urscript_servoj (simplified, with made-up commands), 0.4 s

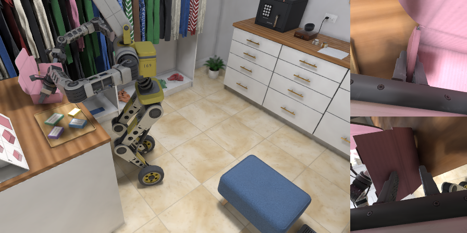R joints 100 64 -110 100 -37 41 16, 490 -174 927, 25 79 -56, -4 -57 -82, 40. L joints 88 33 -94 102 -125 72 74, 550 94 878, 57 -5 -82, -5 -100 3, 9. Torso joints 329. Base. Camera 140 1350 1676, -23 -74 -63, -96 26 4
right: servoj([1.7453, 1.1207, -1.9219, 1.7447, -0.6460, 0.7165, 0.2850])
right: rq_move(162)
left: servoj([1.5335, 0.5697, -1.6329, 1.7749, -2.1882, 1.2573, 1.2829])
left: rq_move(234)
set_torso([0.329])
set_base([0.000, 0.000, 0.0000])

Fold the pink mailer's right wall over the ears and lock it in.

right: servoj([1.9819, 0.9031, -2.1482, 1.8342, -0.8915, 0.5536, 0.6609])
right: rq_move(115)
left: servoj([1.5342, 0.5552, -1.6428, 1.7750, -2.2172, 1.2690, 1.2977])
left: rq_move(255)
set_torso([0.328])
set_base([0.000, 0.000, -0.0001])
